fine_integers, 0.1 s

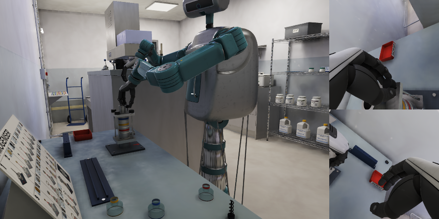R 417 -231 343, 0 0 -100, 100 8 0, 38, tips 14 20 124, 24 73 125, 7 73 125. L 455 -76 222, 4 0 -100, -76 64 -3, 17, tips 15 -30 124, 23 -63 125, 6 -62 125. Base. Camera 490 1068 393, -20 -96 -18, -98 21 -3
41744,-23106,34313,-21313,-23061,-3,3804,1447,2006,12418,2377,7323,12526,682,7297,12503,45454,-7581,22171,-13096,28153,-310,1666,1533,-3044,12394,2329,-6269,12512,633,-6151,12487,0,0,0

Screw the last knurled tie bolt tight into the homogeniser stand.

41742,-23107,34302,-21312,-23060,-1,3806,1463,2002,12415,2373,7318,12528,680,7304,12499,45537,-7640,21671,-13125,28212,-391,141,1711,-4942,11797,2145,-5120,12109,630,-5367,12179,-9,-4,3
